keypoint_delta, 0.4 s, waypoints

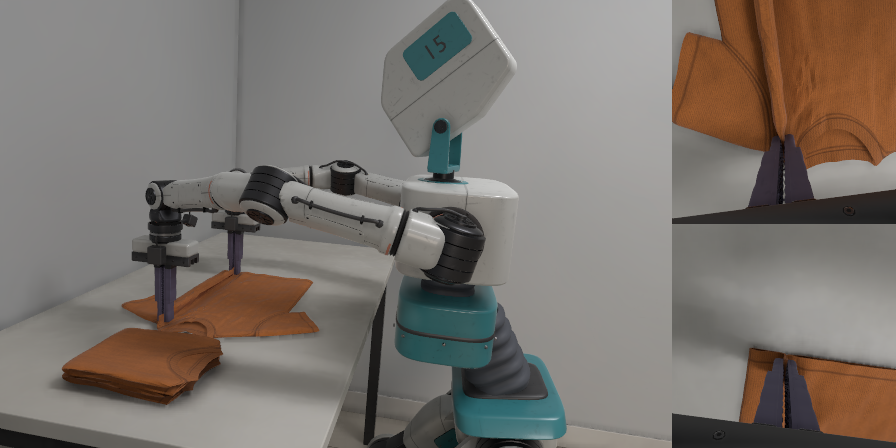R -266 413 1409, 0 100 -1, 98 0 -19, 4. L -341 413 1037, 0 100 0, 98 0 -20, 4. Base. Camera 1213, 1 18 98, 100 -6 0

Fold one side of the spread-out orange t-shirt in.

R498459500506499500497499501 L499459500496499501505499499 B500500500
